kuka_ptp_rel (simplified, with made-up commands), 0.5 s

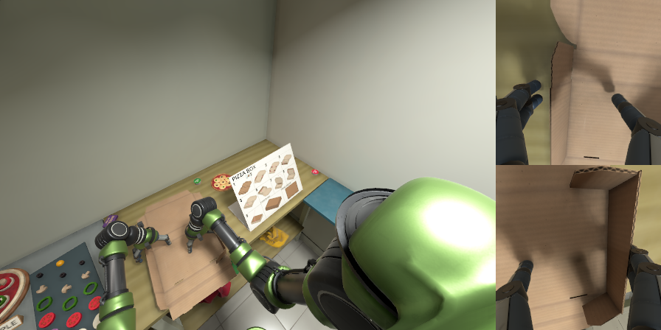R joints -12 14 91 30 -96 106, 539 -94 887, 2 -16 -99, 1 -99 16, 126, tips 0 -78 144, 12 74 146, -12 75 146. L joints -5 22 78 38 -91 98, 615 109 895, 7 2 -100, 1 -100 -2, 105, tips 0 60 146, 12 -63 147, -12 -62 147. Torso joints 686. Base. Head -33 41. Camera 100 -46 1699, 63 -41 -66, -54 -84 0

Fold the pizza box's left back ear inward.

R: PTP_REL {A1 0.02, A2 -0.07, A3 0.13, A4 0.01, A5 -0.04, A6 0.00}
R: GRIP(119.3)
R: SET_thumb({thumb_x 0.0, thumb_y 2.6, thumb_z 1.5})
R: SET_middle({middle_x 0.0, middle_y -1.4, middle_z 0.5})
L: PTP_REL {A1 -2.27, A2 7.96, A3 -13.89, A4 0.07, A5 7.64, A6 -3.15}
L: GRIP(99.9)
L: SET_thumb({thumb_x 0.0, thumb_y 0.3, thumb_z 0.3})
L: SET_index({index_x 0.0, index_y 2.2, index_z 0.1})
L: SET_middle({middle_x 0.0, middle_y 3.6, middle_z 0.0})
